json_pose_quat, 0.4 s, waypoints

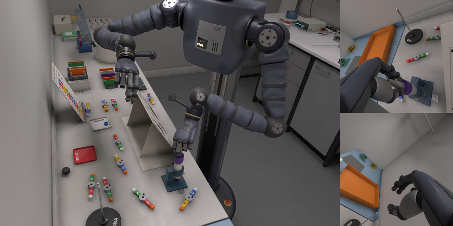R 537 -45 428, 49 30 -82, 46 70 54, 31, tips 15 23 124, 24 70 126, 6 70 125, -10 40 66, -21 39 59. L 406 87 179, 0 0 -100, -98 -17 0, 10, tips 15 -33 124, 23 -58 126, 6 -58 125, -10 -41 57, -22 -40 52. Base. Camera 1081 496 902, -68 -47 -57, -60 80 6
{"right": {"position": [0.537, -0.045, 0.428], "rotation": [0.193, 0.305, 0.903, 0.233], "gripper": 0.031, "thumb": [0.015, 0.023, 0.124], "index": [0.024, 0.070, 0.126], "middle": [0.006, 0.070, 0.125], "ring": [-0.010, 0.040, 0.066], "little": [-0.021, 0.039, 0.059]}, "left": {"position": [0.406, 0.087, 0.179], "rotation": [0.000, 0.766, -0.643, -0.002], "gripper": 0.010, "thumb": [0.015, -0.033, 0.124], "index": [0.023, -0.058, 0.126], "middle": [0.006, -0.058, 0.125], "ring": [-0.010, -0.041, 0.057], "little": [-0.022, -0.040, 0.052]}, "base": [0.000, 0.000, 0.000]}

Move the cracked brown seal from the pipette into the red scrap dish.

{"right": {"ring": [-0.010, 0.041, 0.066]}, "left": {"position": [0.407, 0.087, 0.214], "gripper": 0.000, "thumb": [0.015, -0.046, 0.120], "index": [0.022, -0.051, 0.123], "middle": [0.005, -0.052, 0.122], "ring": [-0.011, -0.043, 0.056], "little": [-0.022, -0.042, 0.051]}}
